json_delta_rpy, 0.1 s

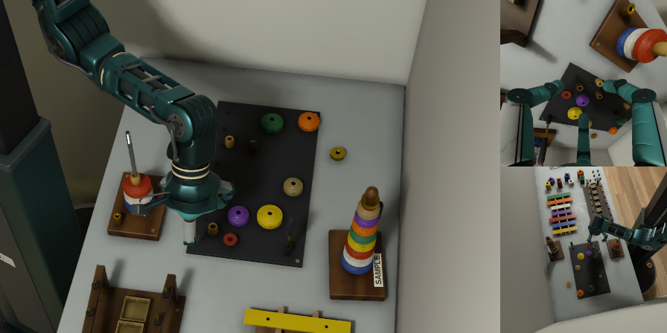R -10 -354 103, 22 10 -97, 89 39 24, 70, tips 0 -43 152, 37 22 153, -37 22 152. Base. Camera -667 -820 1332, 52 28 -81, 49 -87 1

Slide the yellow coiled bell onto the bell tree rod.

{"arm": {"position": {"x": 14.8, "y": -14.1, "z": -7.5}, "rotation": {"roll": -1.0, "pitch": 2.4, "yaw": 0.5}}}
